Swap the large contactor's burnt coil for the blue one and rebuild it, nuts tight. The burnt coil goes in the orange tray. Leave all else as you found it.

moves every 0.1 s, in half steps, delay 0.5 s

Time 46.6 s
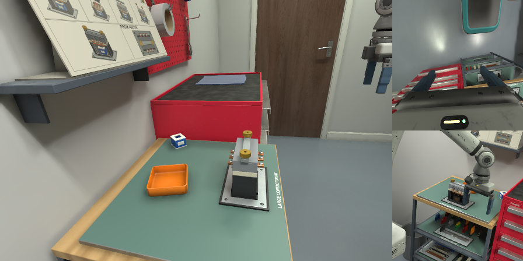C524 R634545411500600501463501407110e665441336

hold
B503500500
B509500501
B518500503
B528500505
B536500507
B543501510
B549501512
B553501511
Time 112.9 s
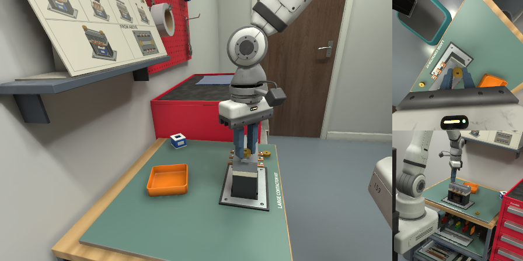C524 R524564355500600500415500447023e590442338

R500498500497378501500
R500498500497378501500
R500498500497378501500
R500498500498378499500
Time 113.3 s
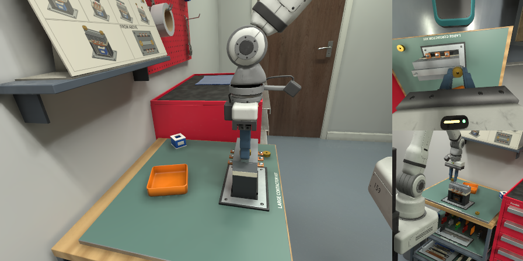C524 R524564355500600500482500402023e590442338

R500498500498378499500
R500498500498378499500
R500498500498378499500
R500498500498378499500
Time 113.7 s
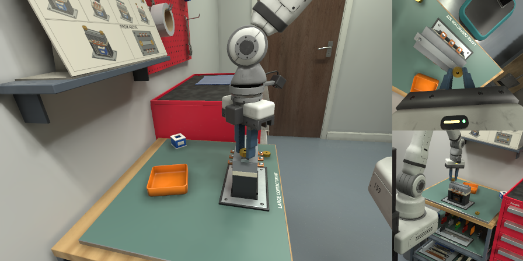C524 R524564355500600500561500421023e590442338

R500498500498378499500
R500498500497378501500
R500498500497404501500
R500498500500448500500
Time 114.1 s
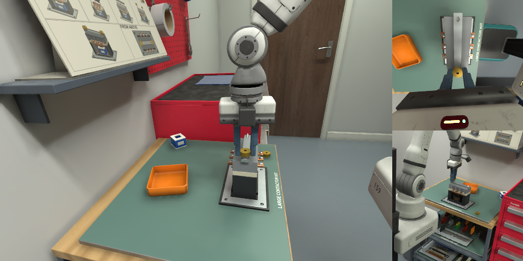C524 R524563355500600500600500493023e590442338

R500498500500484500500
hold
hold
hold
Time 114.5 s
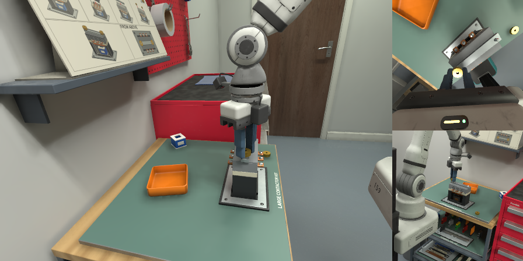C524 R524563355500600500573500569023e590442338

hold
hold
hold
R500496500
hold
hold
R500496500500500500511
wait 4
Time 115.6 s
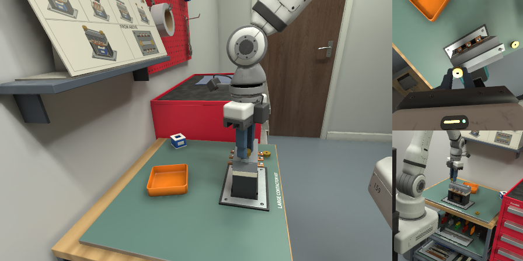C524 R524563355500600500563500578023e590442338

hold
R500500500500524500500
R500500500500570500500
R500500500500606500500
R500500500500620500500
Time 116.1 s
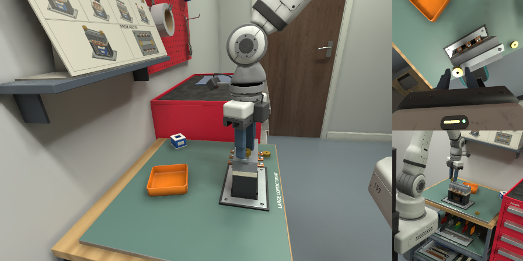C524 R524563355500600500563500578034e590442337

R500500500501622498500
R500500500501622498500
R500500500501622498500
R503500499502622501500
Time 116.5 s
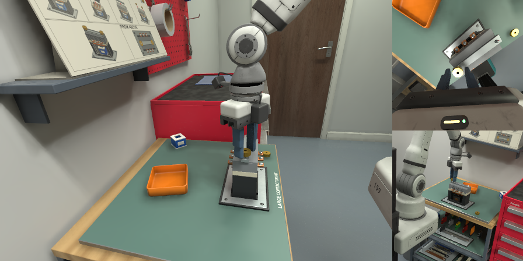C524 R524563355500600500583500556034e590442338

R502500501502622501500
R500500500500622500500
R500500500501622498500
R500500500501622498500
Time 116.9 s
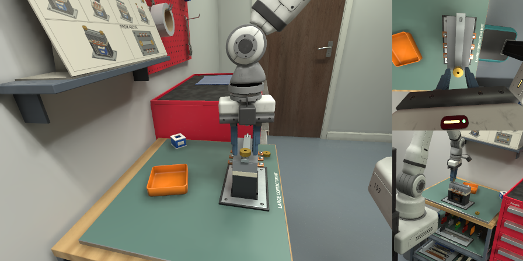C524 R523563355500600500597500476034e590442338

R500498500500622500500
R500498500500622500500
R500500500500622500500
R500500500501620498500
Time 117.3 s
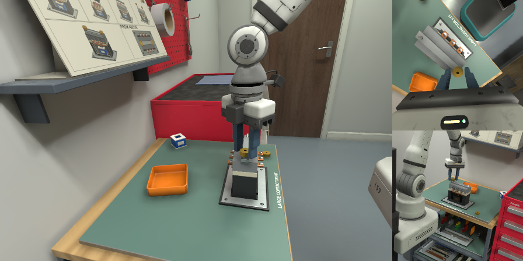C524 R524563355500600500547500412034e590442338

R500500500501622498500
R500500500500622500500
R501500498502622501500
R500498500502622501500
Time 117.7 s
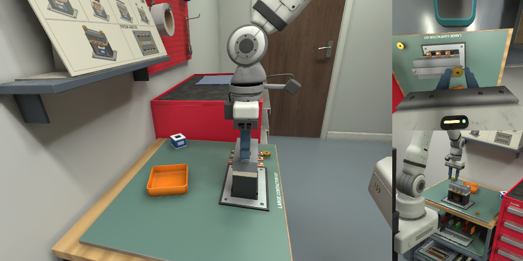C524 R524563355500600500466500406034e590442338

R500498500501622498500
R500500500500622500500
R500500500500622500500
R500500500500622500500
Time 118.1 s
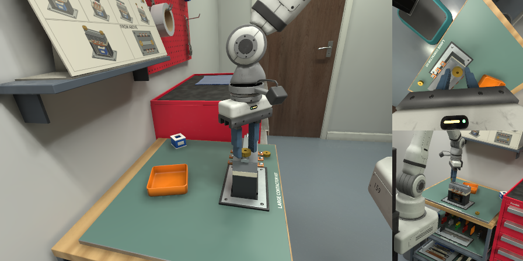C524 R524563355500600500407500462034e590442338

R500500500501622498500
R500500500501622498500
R500500500502596501479
R500498500502552501500
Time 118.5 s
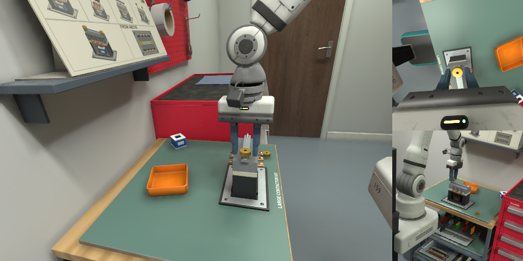C524 R524563355500600500410500543034e590442338

hold
hold
R500500500
hold
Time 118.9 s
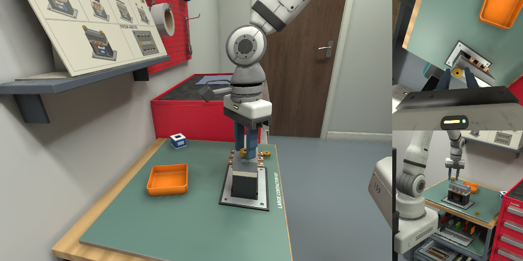C524 R524563355500600500471500596034e590442338

R500500500500476500500
R500500500500432500500
R500500500498396499500
R500500500497382501500
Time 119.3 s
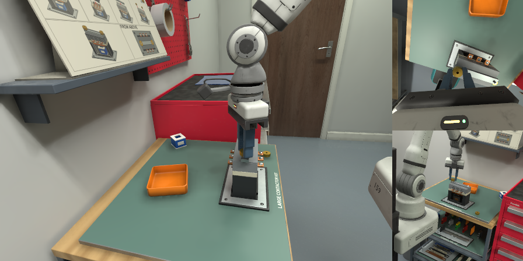C524 R524563355500600500484500599023e590442337

R500500500497380501500
R500500500498380499500
R500500500500380500500
R500500500498380499500
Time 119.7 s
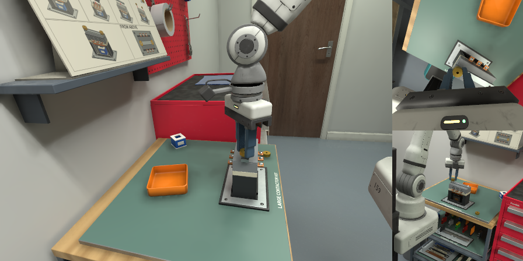C524 R524563355500600500457500590023e590442337

R500500500498378499500
R500500500498378499500
R500500500498380499500
R500500500497380501500
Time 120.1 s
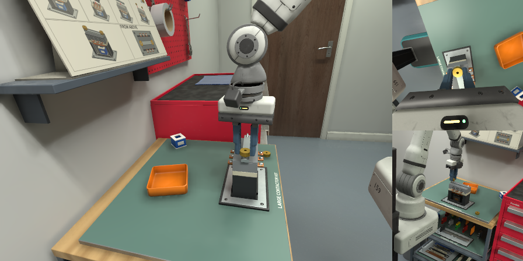C524 R524563355500600500405500530023e590442337

R500500500497380501500
R500500500500380500500
R500500500500380500500
R500500500497380501500
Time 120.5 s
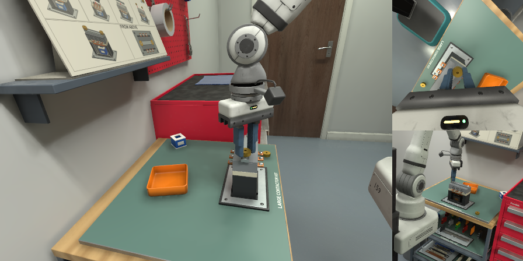C524 R524563355500600500414500449023e590442337

R500500500497380501500
R500500500497380501500
R500500500500380500500
R500500500498380499500
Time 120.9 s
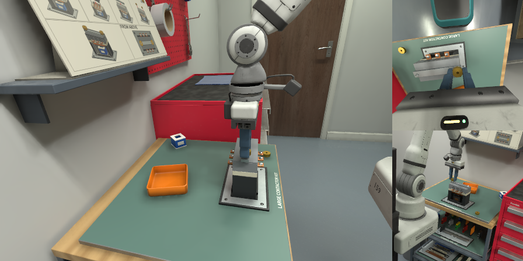C524 R524563355500600500478500402023e590442337

R500500500498380499500
R500498500497380501500
R500498500497380501500
R500496500499380502500
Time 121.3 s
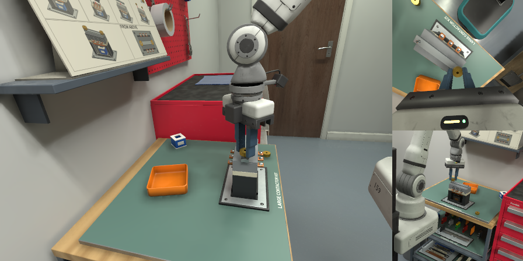C524 R524563355500600500557500418023e590442337

R500496500500378500500
R500494500500378500500
R500496500500404500500
R500498500499450502500
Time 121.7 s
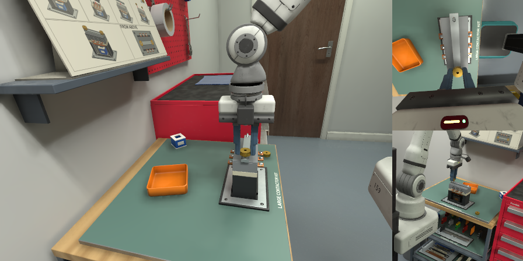C524 R524563355500600500599500486023e590442338

hold
R500500500500498500500
hold
hold
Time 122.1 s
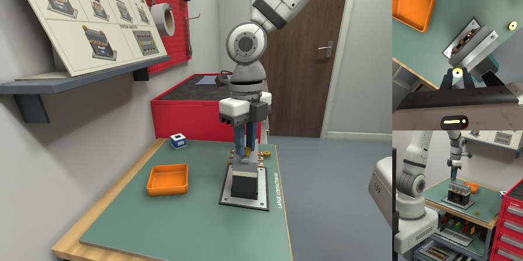C524 R524562355500600500578500563023e591442337

hold
R500486500
R499476497500502500500
R486470487500510500500
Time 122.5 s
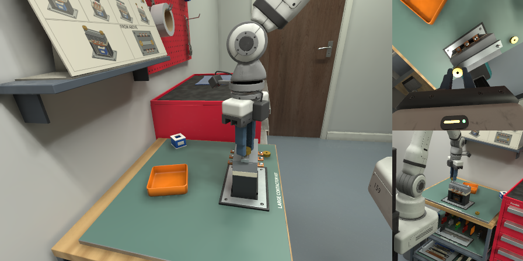C524 R524562355500600500569500573023e591442337

R471478474500520500500
R447498453500536500500
R432522437500548500500
R426550432500550500500
R431572436500546500500
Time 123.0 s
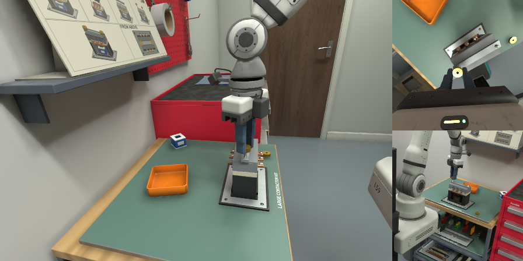C524 R523560355500600500569500572023e592442337

R444590449500540500500
R457600459499532502500
R471600474499522502500
R484592484499514502500
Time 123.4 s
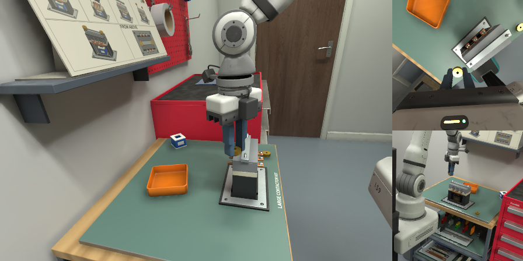C524 R515559347500600500583500555023e587443335

R492578493
R498562496
R500542500
R500526500
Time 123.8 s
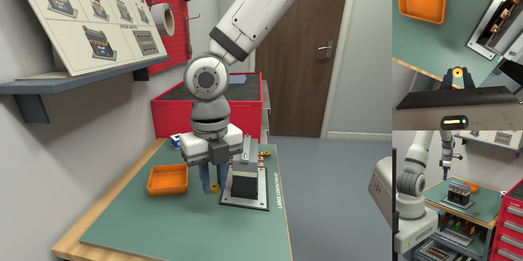C524 R503575336501600500595499530023e569452332

hold
R500502500
hold
hold
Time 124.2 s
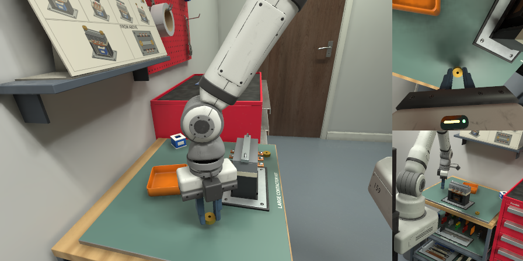C524 R500592334500600500597500524023e558461331

R500502500500500500513
hold
hold
hold
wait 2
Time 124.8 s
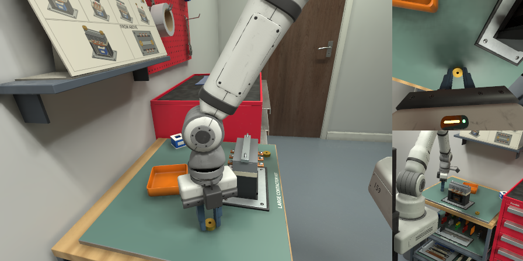C524 R500595334500600500597500524023e556462332

R500486500
R502470501
R502442501500500500497
R503418502500502500500
R507396508500506500500
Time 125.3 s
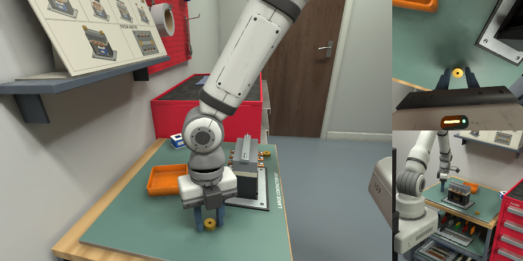C524 R500595334500600500597500524036e556462332

R516388521500510500500
R529390538500516500500
R542402555501522498500
R557428573501530498500
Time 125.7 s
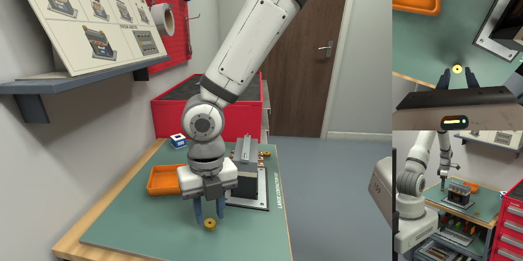C524 R500588334500600500597500524034e559459331

R568456586501536498500
R574486592500540500500
R572504591500540500500
R562518580501536498500
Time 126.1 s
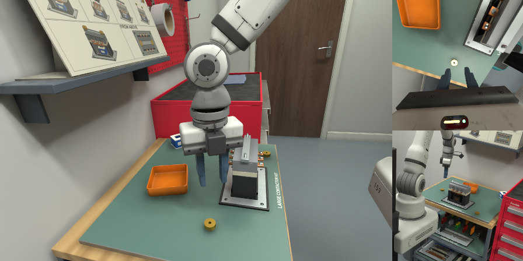C524 R504566339499600500599501516033e574449332

R549522563501528498500
R533518542501518498500
R522512526500512500500
R511506513
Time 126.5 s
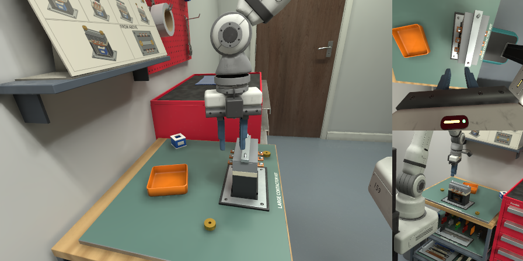C524 R518558356499600500600501491033e588443337

hold
hold
hold
hold
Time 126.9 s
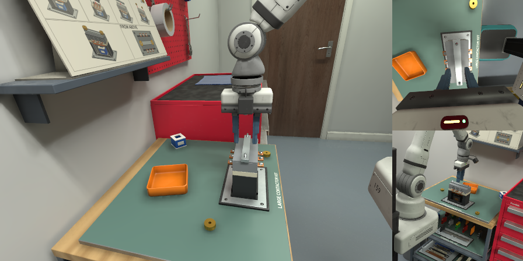C524 R527562367500600500596500474033e591442341

hold
hold
R500502500
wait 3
R499508502
R497516501
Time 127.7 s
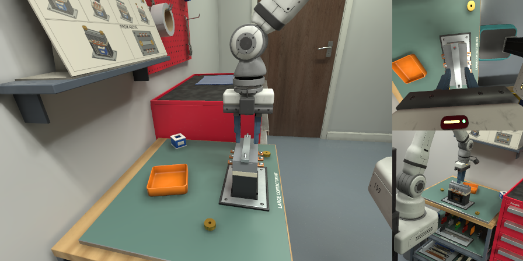C524 R528562368500600500596500472033e592442342

R499522502
R500518500
R500510500
R500502500502500501475
hold
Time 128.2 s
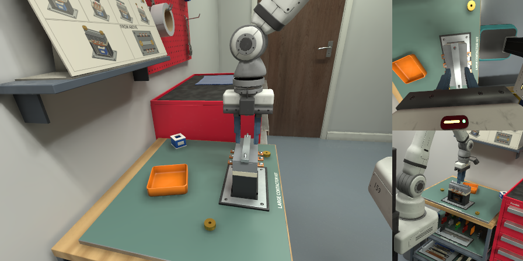C524 R528563368500600500596500472033e591443342

hold
hold
hold
hold
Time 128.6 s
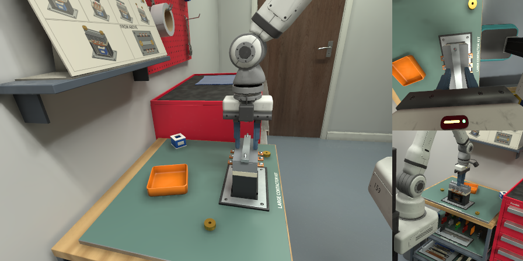C524 R527567369500600500596500472033e589444343

hold
hold
R500486500
R500472500
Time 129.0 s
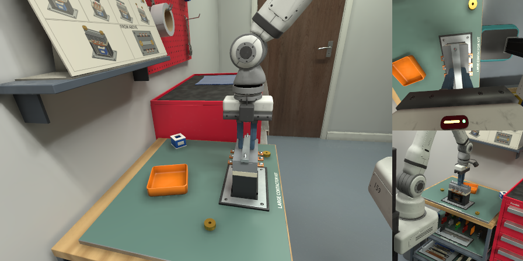C524 R527567369500600500596501472017e589443343

R498458499
R497456498
R479464488
R459480476
R429502459
R411518446
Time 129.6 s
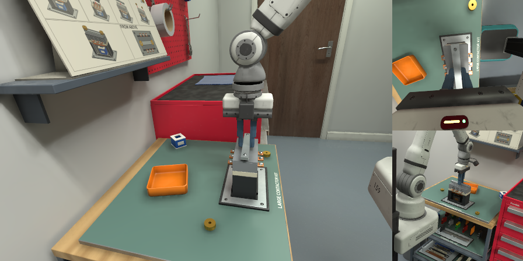C524 R527564369500600500596501472017e591443342

R403540441
R406560443
R420584451
R435600460
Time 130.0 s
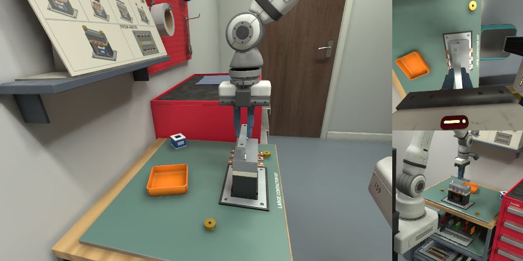C524 R524557366499600501596501472017e592442340

R458606473
R476604486
R491588495
R498572499
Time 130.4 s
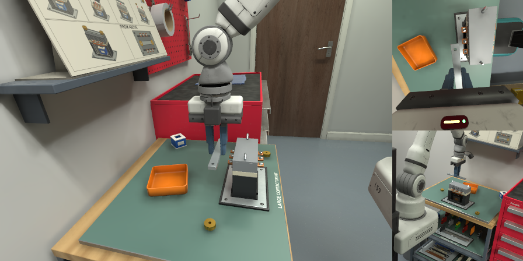C524 R505564355500600501596500472017e577448339

R500548500
R500530500
R500512500
hold
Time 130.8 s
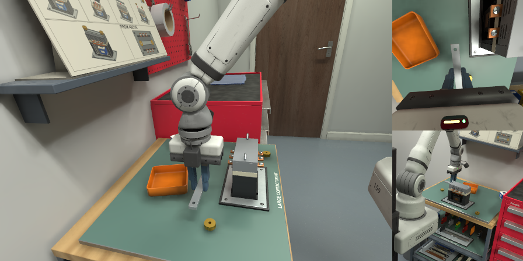C524 R496584349500600500596500472017e560460339

hold
R502502501500500500517
hold
hold
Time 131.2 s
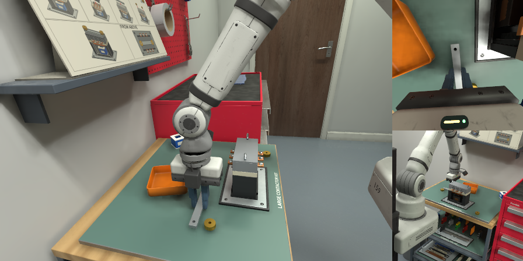C524 R495595349500600500596500472017e554465340

hold
hold
hold
hold
hold
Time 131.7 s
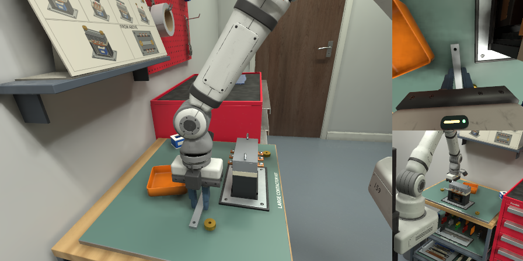C524 R495596349499600500596501472024e554465340

R500484500500500500540
R500468500500500500540
R502442501500500500540
R504424500500500500533
R509400505
R516388509
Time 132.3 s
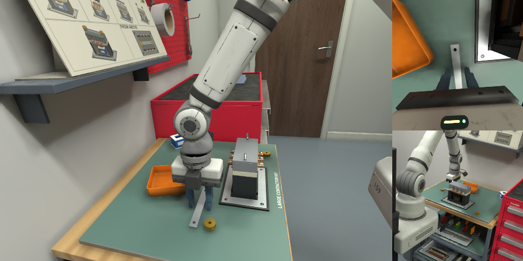C524 R495596349500600500596501472034e553465340

R527384518
R541392524
R562414536
R580440549
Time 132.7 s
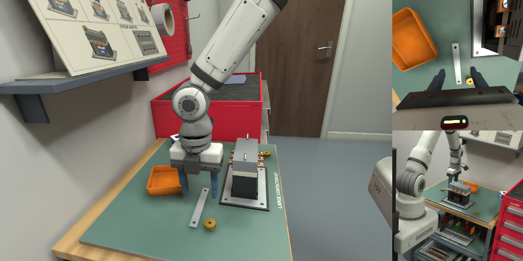C524 R496584349499600500596501472066e559460339

R591480555
R592514556
R579536546
R561538538
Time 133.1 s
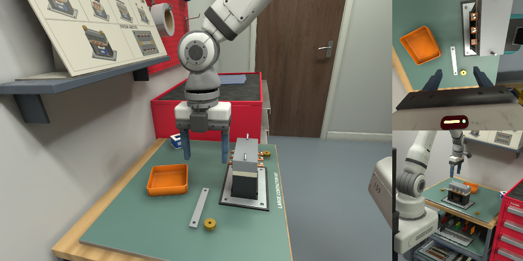C524 R502561353499600500596501472076e574450338

R540530523
R524522514
R510510506
R503504502
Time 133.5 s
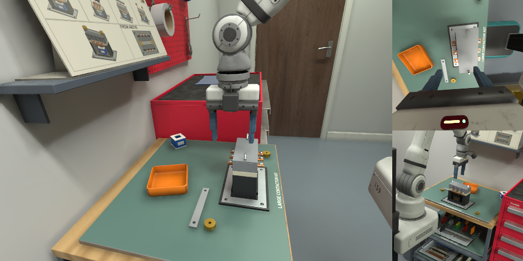C524 R520559364499600500596501472076e588443340

hold
hold
hold
R500508500
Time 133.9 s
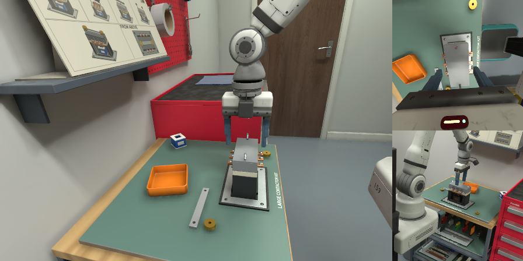C524 R527565368499600500596501472076e590443342

R502516501
R502528501
R500532500
R500528500
R500520500
hold
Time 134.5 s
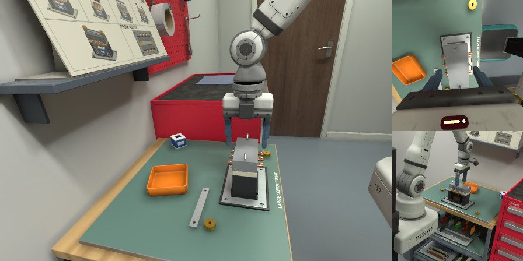C524 R527566368500600500596501472076e590443342

hold
hold
R500500500500500500474
hold
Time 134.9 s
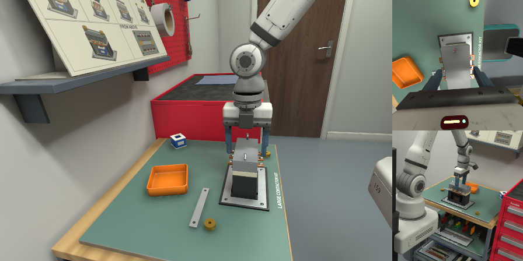C524 R527571369500600500596501472076e586445344

hold
hold
hold
hold
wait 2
